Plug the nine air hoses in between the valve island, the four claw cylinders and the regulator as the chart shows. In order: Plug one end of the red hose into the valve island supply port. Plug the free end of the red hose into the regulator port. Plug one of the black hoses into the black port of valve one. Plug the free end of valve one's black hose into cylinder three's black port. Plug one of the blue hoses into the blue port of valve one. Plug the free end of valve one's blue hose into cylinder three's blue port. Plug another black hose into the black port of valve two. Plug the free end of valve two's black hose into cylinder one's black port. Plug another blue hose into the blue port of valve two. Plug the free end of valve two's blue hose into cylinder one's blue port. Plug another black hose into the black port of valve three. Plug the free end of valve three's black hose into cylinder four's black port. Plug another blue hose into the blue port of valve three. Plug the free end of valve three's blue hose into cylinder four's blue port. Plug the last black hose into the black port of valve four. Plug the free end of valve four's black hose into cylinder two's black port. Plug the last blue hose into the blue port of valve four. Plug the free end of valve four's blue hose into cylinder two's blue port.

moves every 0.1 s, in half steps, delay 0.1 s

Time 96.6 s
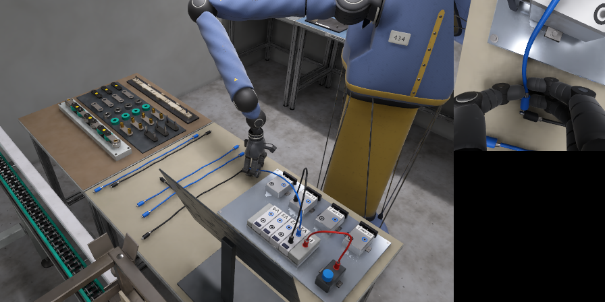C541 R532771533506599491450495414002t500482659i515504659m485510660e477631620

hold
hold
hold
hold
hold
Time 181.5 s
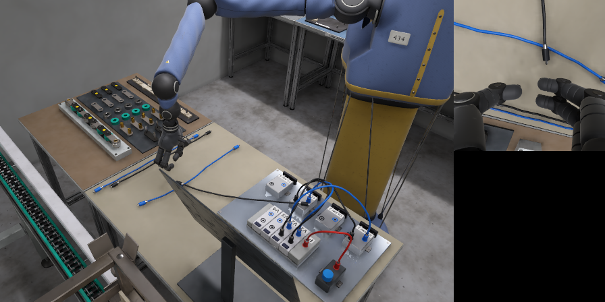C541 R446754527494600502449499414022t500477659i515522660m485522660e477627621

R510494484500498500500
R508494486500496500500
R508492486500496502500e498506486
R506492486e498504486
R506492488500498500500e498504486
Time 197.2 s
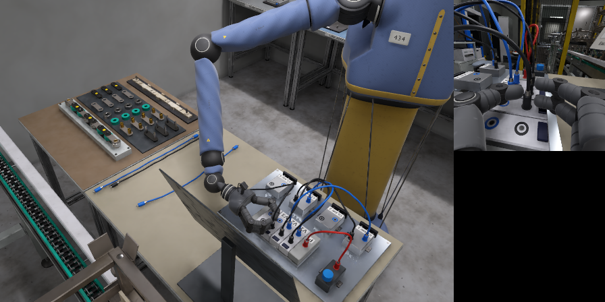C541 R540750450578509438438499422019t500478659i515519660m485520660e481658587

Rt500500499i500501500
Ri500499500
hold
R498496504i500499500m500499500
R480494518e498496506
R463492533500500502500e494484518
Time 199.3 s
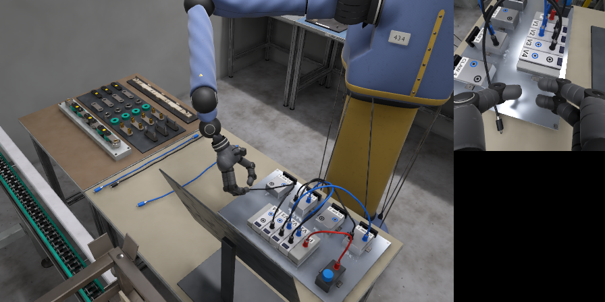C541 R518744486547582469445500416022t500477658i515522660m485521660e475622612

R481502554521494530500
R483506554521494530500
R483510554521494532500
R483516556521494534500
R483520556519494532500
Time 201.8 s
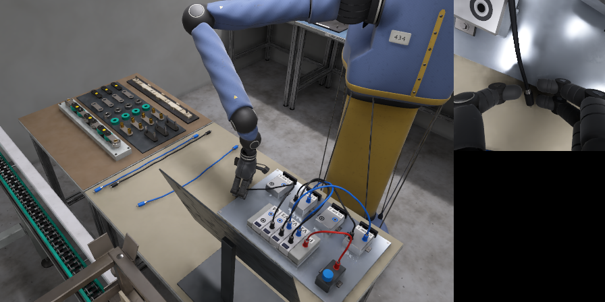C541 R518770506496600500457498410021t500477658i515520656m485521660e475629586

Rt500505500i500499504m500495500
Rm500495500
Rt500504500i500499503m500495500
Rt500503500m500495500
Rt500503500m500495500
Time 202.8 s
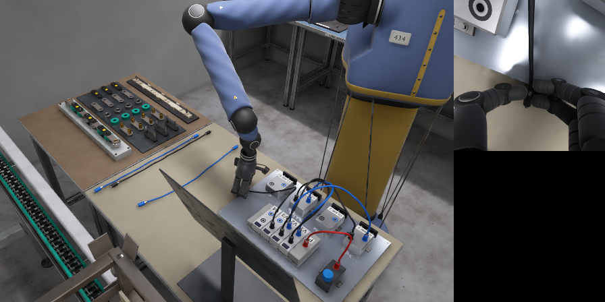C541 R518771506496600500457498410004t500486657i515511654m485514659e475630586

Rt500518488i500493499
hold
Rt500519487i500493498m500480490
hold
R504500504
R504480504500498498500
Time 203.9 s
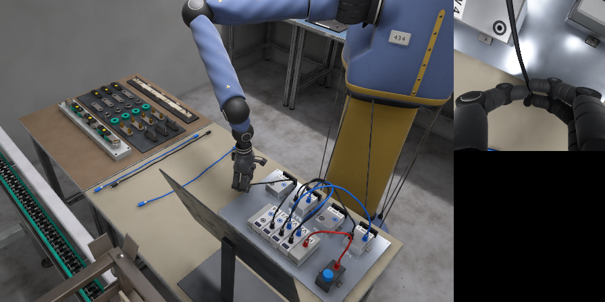C541 R521761504516599496458503409001t500487659i515508656m485514661e475626597

R518474486487504464500i500492496
R518476488485504464500t500521484i500491495m500477488
R518478490483506464500
R518480492481508466500
R518480494481508468500
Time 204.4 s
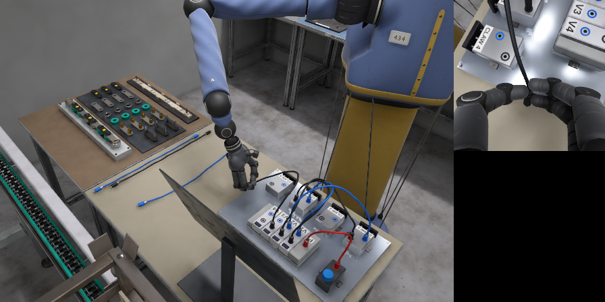C541 R526756500545587482455505411001t500487660i515508656m485513661e475624610

R518482496479510468500
R518484496479512468500
R518486496477512468500
R518486498477514470500
R518486500475516471500
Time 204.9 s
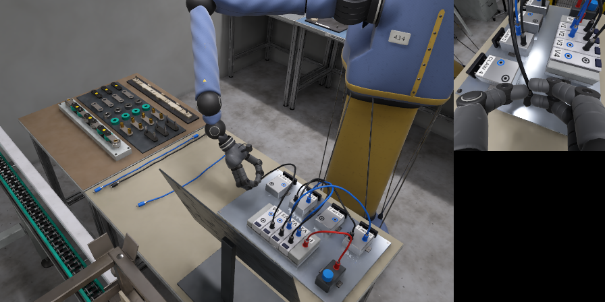C541 R531751498565566461447502415001t500487660i515507656m485513661e477624620

R518486502475516473500
R516488504474518475500
R516490504474520475500
R518490506472520477500
R518490508472522479500
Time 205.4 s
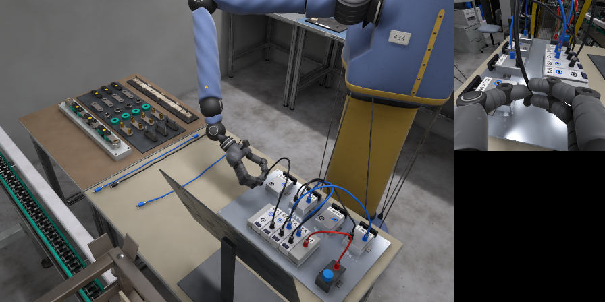C541 R535748498569542441436497423001t500487660i515507656m485513661e478625625

R520490508474526481500
R520492510474528483500
R520492510474530485500e498538476
R520494514478532488500
R520492512480534490500
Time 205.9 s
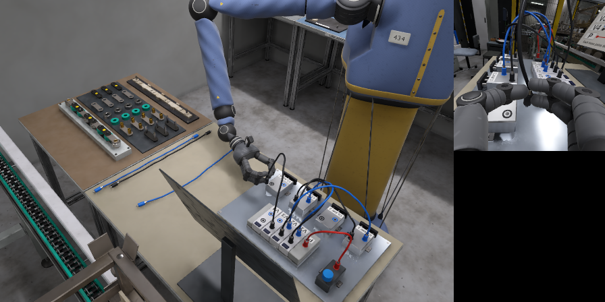C541 R540746500554516417417492444001t500487660i515507656m485513661e478633623

R520496516482536494500
R520498516486538496500
R518498516492538498500
R518500516498540500500
R518506516504540502500
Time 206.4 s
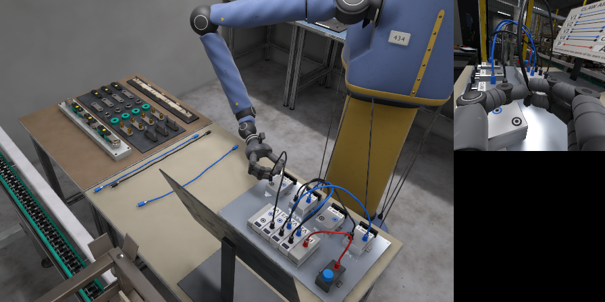C541 R543745503523507403403490476001t500487660i515507656m485513661e480645619

R518508514506536502500
R510504508504522500500
R506502504
Rt500520486i500493497m500480490
Rt500516489i500496498m500482492
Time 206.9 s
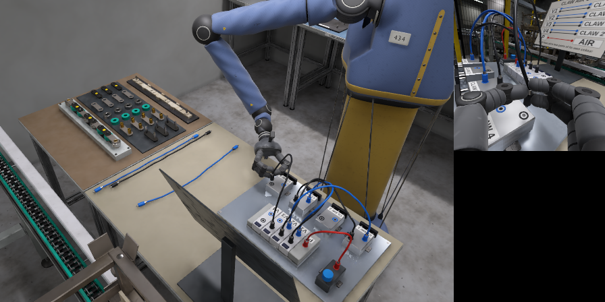C541 R545747505507510401401490492001t500487660i515507657m485513661e481651617

Rt500513491i500499499m500485493
Rt500512492i500499500m500486494
hold
hold
R502498502506502500500
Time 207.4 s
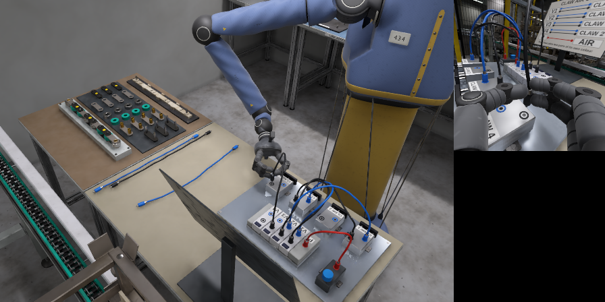C541 R545747505507510401401490492002t500486661i515509658m485513662e481651617

R504500502512502498500
R506500502512500498500
R504500502512500500500t500514491i500496498m500485493
R502504502508500500500t500513491i500497498m500486493
R504508502
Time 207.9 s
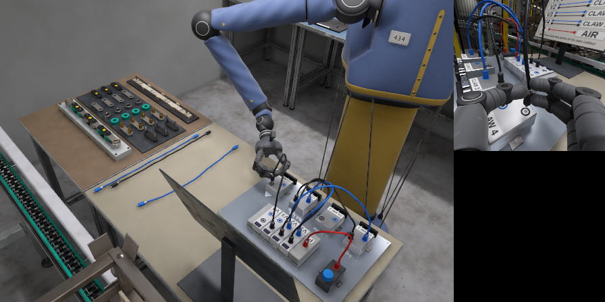C541 R545749506506520402401492492002t500487661i515509658m485513662e480647619

R502512502e500506488
R502512502
R502512500
R502514502
R502516504t500515490i500495497m500484492
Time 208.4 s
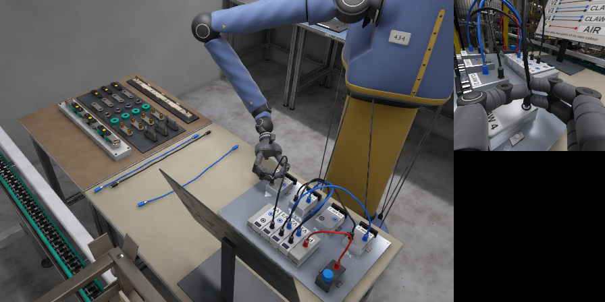C541 R545752506506520402401492492002t500486661i515510658m485513662e480649617

R500520504t500517488i500493496m500483491
R500524506t500519487i500492495m500481490
R498524504t500521485i500491494m500479488
R498522506t500522484i500490494m500478488
R498522506t500523483i500490494m500477487
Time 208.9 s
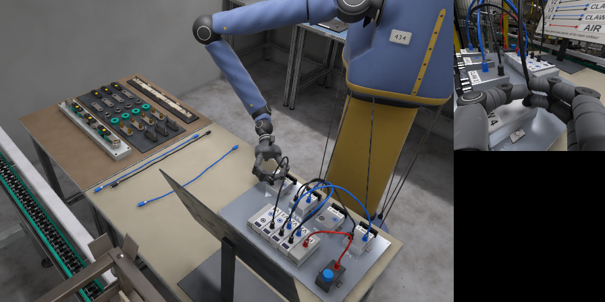C541 R545754506506519402401492492001t500487661i515508658m485513662e481651616

hold
hold
R502506502
R504494500
R504492500
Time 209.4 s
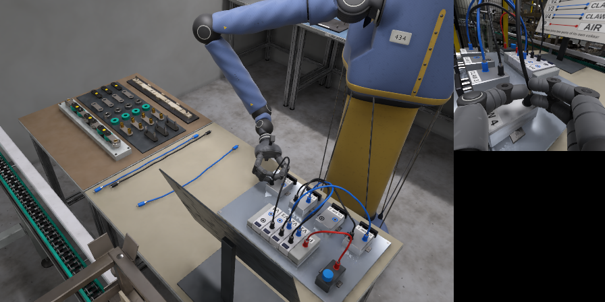C541 R545754506506520402401493492001t500487661i515507658m485513662e481650617

R504492500
hold
hold
Rt500521484i500492495m500479488
Rt500509491i500501498m500491493
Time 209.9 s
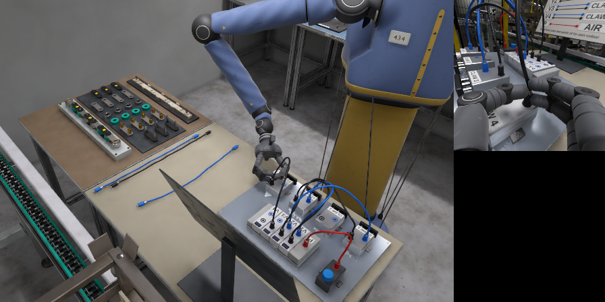C541 R545753506506520402401492492001t500487661i515508658m485513662e481650617

Rt500495497i500510501m500504497
Rt500490499i500513502m500509498
Rt500489500i500512502m500510499
Rt500493500i500507501m500507501
Rt500498499i500502500m500502500
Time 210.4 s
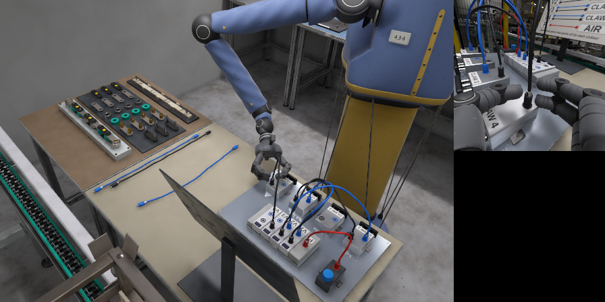C541 R545753506506520402401492492023t500476659i515522660m485522660e481650617

hold
hold
hold
R502494516
R499488544
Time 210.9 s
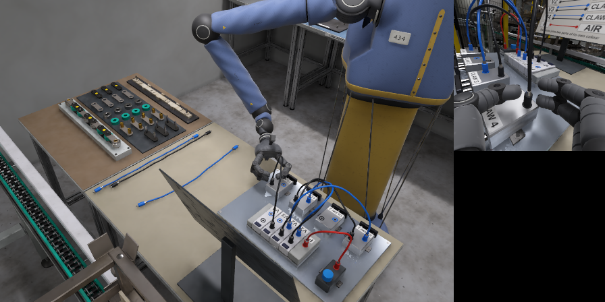C541 R545753507506520402401492492023t500476658i515522660m485522660e481649618

R495486552500492500500
R493490538500478500500
R488496518502468500500
R480498504504464500500
R472500495504462500500
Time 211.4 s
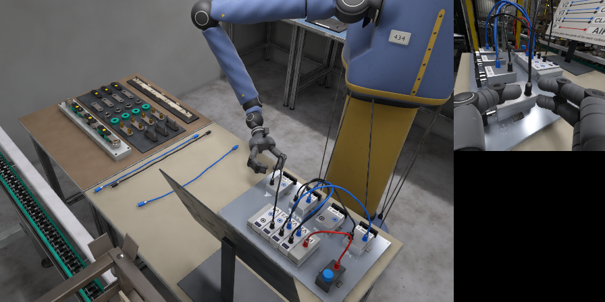C541 R542751515526521406404492472023t500476658i515522660m485522660e480636627

R466500489506462500500
R460500485508462502500
R456500483510462504500
R452502479512462506500
R446502477512462508500
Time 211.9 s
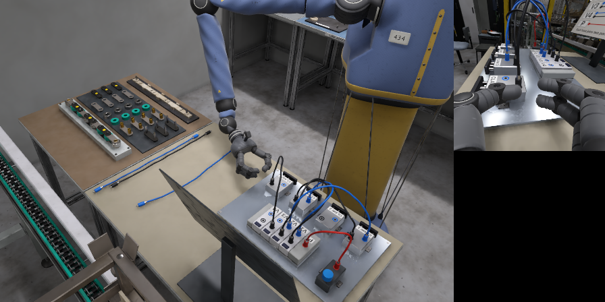C541 R532753511555528422420493441023t500476658i515522660m485522660e479626630

R442502475512464510500
R439502471514466512500
R437502471514466516500
R433500471514466518500
R429500471514468520500
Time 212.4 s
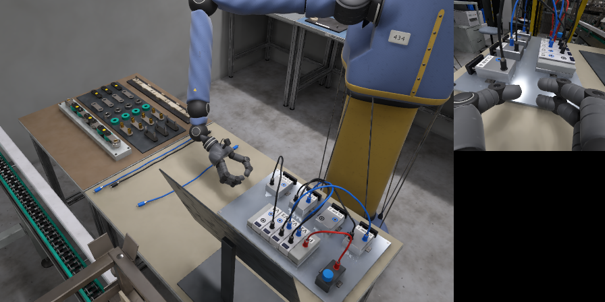C541 R515755505572543446443493418023t500476658i515522660m485522660e478626624

R429500469514470522500e487508428
R427500471514472524500
R417498468513470528500
R413494468513470530500
R419496474513474530500
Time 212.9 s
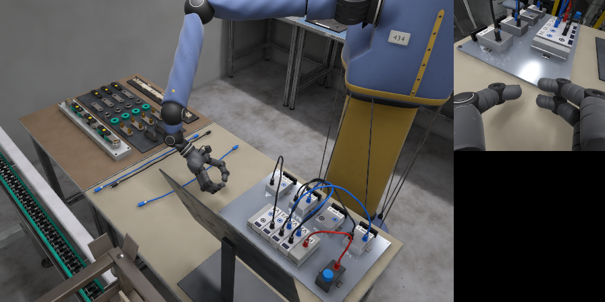C541 R493756498571563470466493406023t500476658i515522660m485522660e475627606

R420496478511476532500
R420494480509476534500e496482404
R418494484509476534500
R416492484509478534500
R416494486507480534500
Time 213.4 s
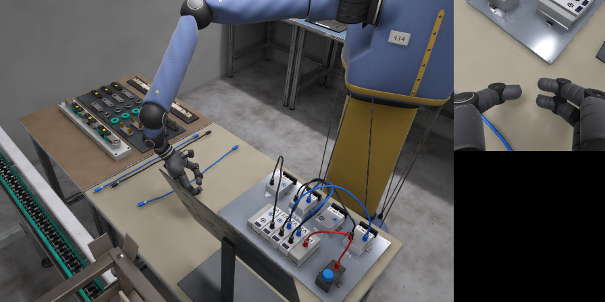C541 R470756494554583488488494401023t500476658i515522660m485522660e475622586

R414494490505480536500
R412490494505480536500e505482442
R410488496503480536500e505480450
R406488498503480536500e505494458
R404488500503480536500e505506466
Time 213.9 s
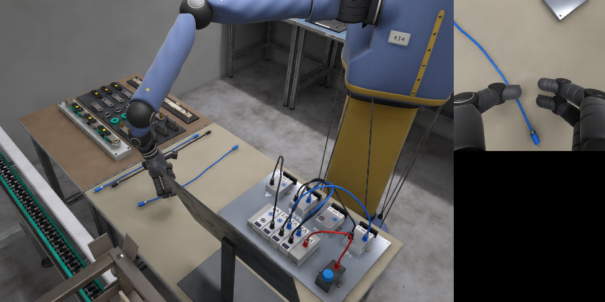C541 R444755493528596499507497400023t500476658i515522660m485522660e475618576

R402486504501480534500e505500472
R400484506499478532500e502500476
R398482508499476530500e506510482
R398484510499474528500
R398482512499472526500
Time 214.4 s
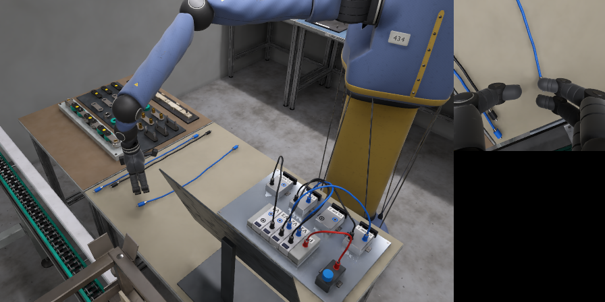C541 R415753496502600502529501404023t500476658i515522660m485522660e476618573

R398482512500472522500
R398482512500470518500
R400486514502466514500
R404490512504464512500
R412498510506466508500
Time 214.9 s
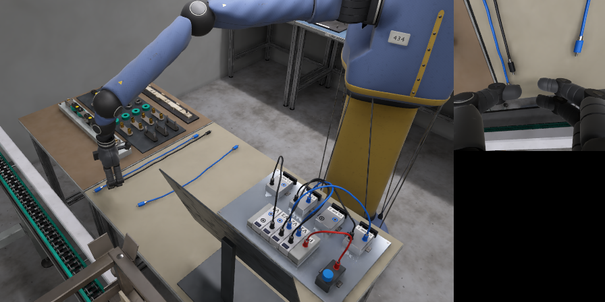C541 R387750500489599501556507417023t500476658i515522660m485522660e478621562

R424500506506468506500
R440504505506472504500e557606375
R462500501506480504500e556604401
R488492494e535568445
Re516536478
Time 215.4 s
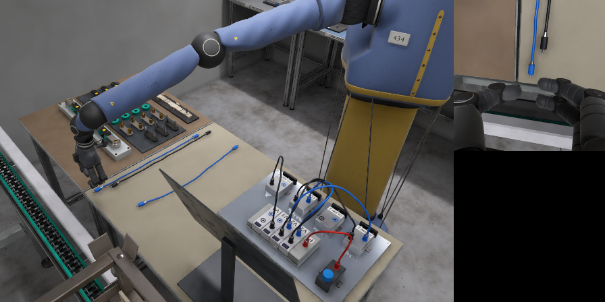C541 R371752501487599503571511431023t500476658i515522660m485522660e488638539

R510492504
hold
R514504510
R522520518
R527534529500502502500
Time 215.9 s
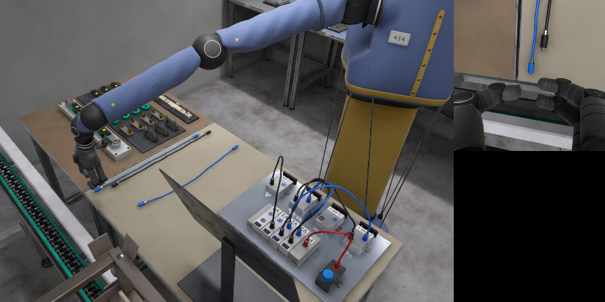C541 R372753501486599504571512431023t500476658i515522660m485522660e487637540

R533544537498504502500
R531546535
R521544526498502500500
R516540514500502500500
R510532508
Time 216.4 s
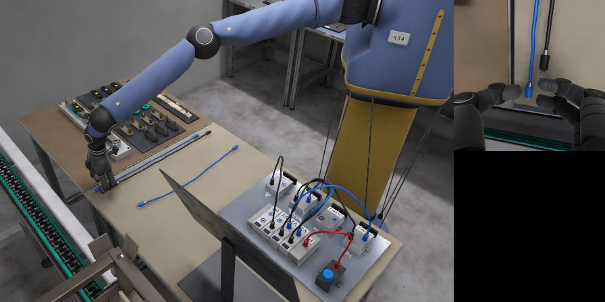C541 R377768508485599504569513429023t500476658i515522660m485522660e482637553

R506518504
hold
hold
hold
hold
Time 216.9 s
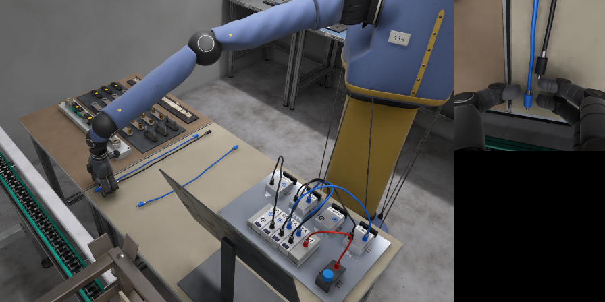C541 R377771508485599504569513429023t500476658i515522660m485522660e483640552

hold
hold
Rt500502500
Rt500506500i500496500m500496500
hold
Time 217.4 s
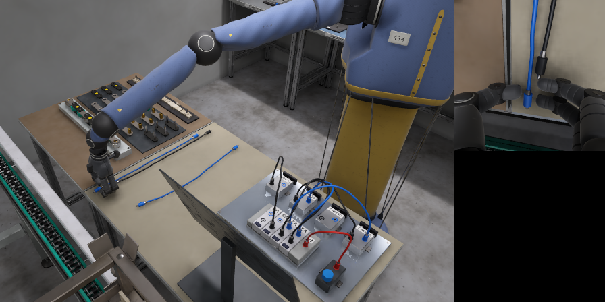C541 R377771508485599504570513429020t500479658i515521660m485521660e483640552

Ri500495500m500496500
Rt500503500i500496500m500496500
Ri500496500m500496500
Rt500503500i500495500m500496500
Rt500503500m500496500
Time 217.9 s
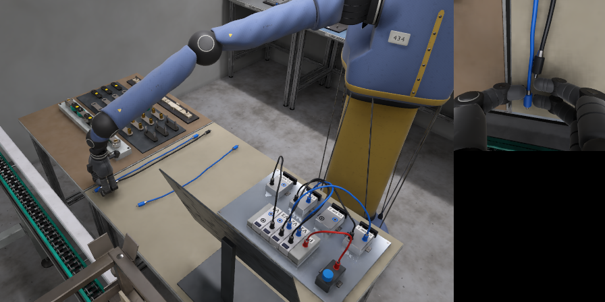C541 R377771508485599504569513429008t500484659i515514660m485515660e483640552

Rt500504500i500495500m500496500
Rt500499500i500495500m500501500
Rt500500499i500501500m500499500
Rt500504497i500499499m500497498
Rt500504498m500497499
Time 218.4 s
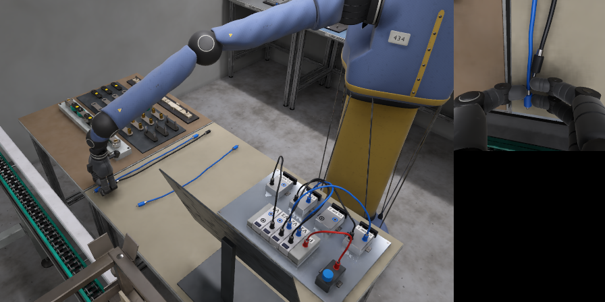C541 R377771508485599504569513429005t500485658i515511660m485513660e483640552

Rm500497499
hold
Rt500504498i500498499m500496498
Rm500495498
Rt500505498i500498499
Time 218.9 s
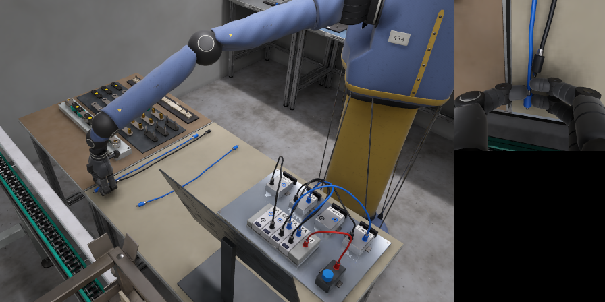C541 R377771508485599504569513429003t500486658i515509659m485513660e483640552

Rt500505497i500498499
Rt500506497i500497499m500494498
R510494506
Rt500507496i500496498m500493497
Rt500508496m500492497
